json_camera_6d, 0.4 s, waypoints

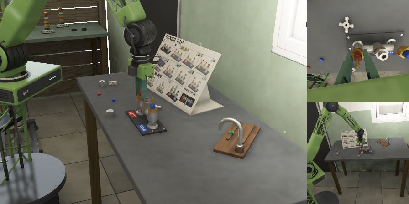R -46 -18 1397, 0 92 40, 54 34 -77, 28. Base. Camera 616, 0 -92 -40
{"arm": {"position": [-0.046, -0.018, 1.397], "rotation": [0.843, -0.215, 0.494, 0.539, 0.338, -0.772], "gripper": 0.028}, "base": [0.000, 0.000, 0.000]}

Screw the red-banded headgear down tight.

{"arm": {"position": [-0.046, -0.018, 1.397], "rotation": [0.995, 0.043, -0.094, -0.103, 0.397, -0.912], "gripper": 0.020}, "base": [0.000, 0.000, 0.000]}
